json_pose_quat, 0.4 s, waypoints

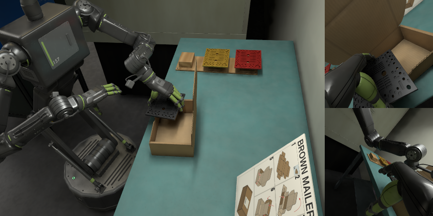R 336 -49 966, 10 47 -88, 17 86 48, 96, tips 15 -12 123, 21 101 126, 4 106 125, -12 106 121, -28 104 102. L 555 48 928, 6 -6 -100, -98 -19 -5, 96, tips 16 21 118, 21 -115 118, 4 -111 122, -13 -113 118, -28 -108 100. Base. Camera 1015 -592 1690, -43 58 -69, 86 50 -11
{"right": {"position": [0.336, -0.049, 0.966], "rotation": [0.029, 0.097, 0.964, 0.245], "gripper": 0.096, "thumb": [0.015, -0.012, 0.123], "index": [0.021, 0.101, 0.126], "middle": [0.004, 0.106, 0.125], "ring": [-0.012, 0.106, 0.121], "little": [-0.028, 0.104, 0.102]}, "left": {"position": [0.555, 0.048, 0.928], "rotation": [0.003, 0.770, -0.637, 0.042], "gripper": 0.096, "thumb": [0.016, 0.021, 0.118], "index": [0.021, -0.115, 0.118], "middle": [0.004, -0.111, 0.122], "ring": [-0.013, -0.113, 0.118], "little": [-0.028, -0.108, 0.100]}, "base": [0.000, 0.000, 0.000]}

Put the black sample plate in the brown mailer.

{"right": {"index": [0.021, 0.106, 0.124], "middle": [0.004, 0.107, 0.125]}, "left": {"position": [0.563, 0.036, 0.946], "rotation": [-0.002, 0.782, -0.622, 0.041], "thumb": [0.014, 0.019, 0.117], "index": [0.021, -0.106, 0.121], "middle": [0.004, -0.107, 0.123], "ring": [-0.012, -0.105, 0.121]}}
